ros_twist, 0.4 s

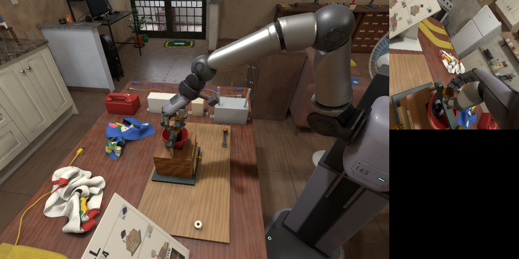R 408 -493 1092, 0 0 -100, 88 -47 0, 18, tips 13 22 104, 20 52 105, 5 53 105, -8 36 47. Base. Camera 713 -104 1501, -54 -54 -65, -70 72 -1

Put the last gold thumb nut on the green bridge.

twist: {linear: {x: 0.039, y: 0.002, z: -0.037}, angular: {x: -0.01, y: 0.01, z: 0.40}}
gripper: {position: 0.003}
thumb: {thumb_x: 0.000, thumb_y: 0.000, thumb_z: 0.000}
index: {index_x: 0.000, index_y: 0.000, index_z: 0.000}
middle: {middle_x: 0.000, middle_y: 0.000, middle_z: 0.000}
ring: {ring_x: 0.000, ring_y: 0.000, ring_z: 0.000}
cmd_vel: {linear: {x: 0.000, y: 0.000}, angular: {z: 0.000}}
